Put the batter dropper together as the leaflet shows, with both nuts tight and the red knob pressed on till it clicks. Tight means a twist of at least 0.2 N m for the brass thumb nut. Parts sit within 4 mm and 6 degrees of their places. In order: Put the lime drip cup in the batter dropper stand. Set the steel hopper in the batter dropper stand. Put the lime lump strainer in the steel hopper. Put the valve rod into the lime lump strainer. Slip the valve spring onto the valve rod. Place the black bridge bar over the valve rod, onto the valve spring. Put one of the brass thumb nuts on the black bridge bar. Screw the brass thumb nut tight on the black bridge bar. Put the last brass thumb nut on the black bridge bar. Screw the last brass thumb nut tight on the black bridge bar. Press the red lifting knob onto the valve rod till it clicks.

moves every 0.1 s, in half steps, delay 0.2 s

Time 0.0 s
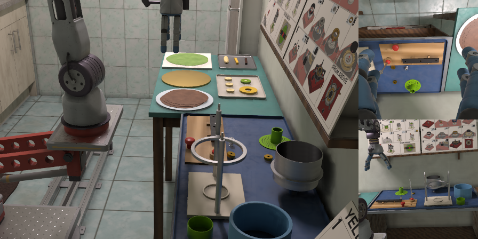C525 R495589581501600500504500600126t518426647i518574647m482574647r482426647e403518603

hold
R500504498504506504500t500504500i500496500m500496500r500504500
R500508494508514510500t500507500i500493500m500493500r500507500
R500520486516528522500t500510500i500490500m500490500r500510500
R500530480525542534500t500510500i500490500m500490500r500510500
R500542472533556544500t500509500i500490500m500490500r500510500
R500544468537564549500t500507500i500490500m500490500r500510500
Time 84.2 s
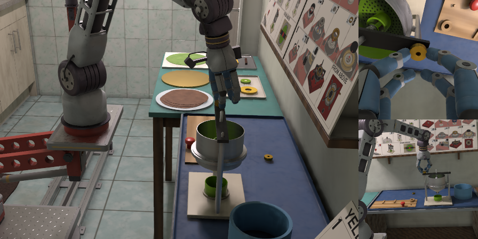C525 R533607510521598504480500598020t519483646i518518647m482509644r482489644e452527569

R500502500500500500500t500499500i500501500m500505501r500496501
R500500500500502500500t500499500i500501500r500497501
Rt500498500i500501500m500503501r500497501
R500494500t500495500i500505500m500506501r500494501
R500482500t500492500i500508500m500511501r500490501
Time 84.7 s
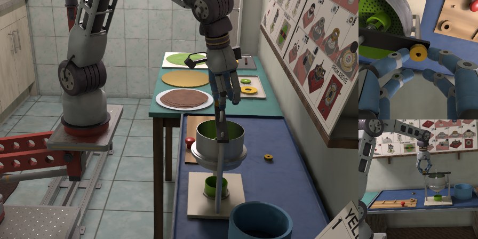C525 R533607510521598504479500598024t519481647i518520647m482515645r482484646e452527569

R500480504496488504500m500511500r500490500
R502492508492466512500m500508500r500493500
R504506510488448520500
R500512508488442522500
R498512508490450520500r500499500
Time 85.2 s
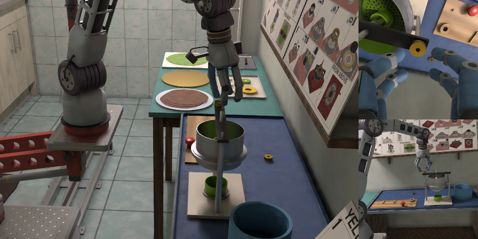C525 R533605511514599503464502593039t519473647i518528647m482526646r482473646e454528569

R496508504494464514500m500501500
R496504502498480508500
hold
hold
hold
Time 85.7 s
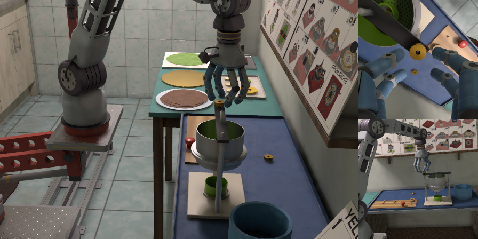C525 R532607512501600500435500576040t519472647i518528647m482528646r482472646e458529569

R502504500500502500500t500502500i500497499m500499500r500501500
R502508498500506500500t500505500i500494499m500495500r500505500
R502508498500508500500t500508500i500491500m500492500r500508500
R500502498500508500500t500505500i500490500m500490500r500510500
R500500500500506500500t500505500i500495500m500496500r500505500
R502500500500508500500t500504500i500499500m500496500r500505500
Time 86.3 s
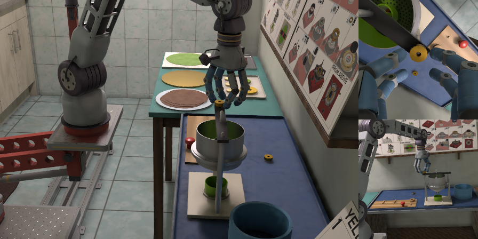C525 R533608512501600500439500579025t519479647i518521647m482521646r482479646e458530568

R502500498500510500500t500503499i500494498m500496499r500504499
R502500498500520500500t500508497i500486495m500489496r500511496
R504500492500556500500t500512495i500478492m500483493r500517493
R506500486500596500500t500513495i500480492
R504500482500618500500t500515495i500479492m500490496r500510496
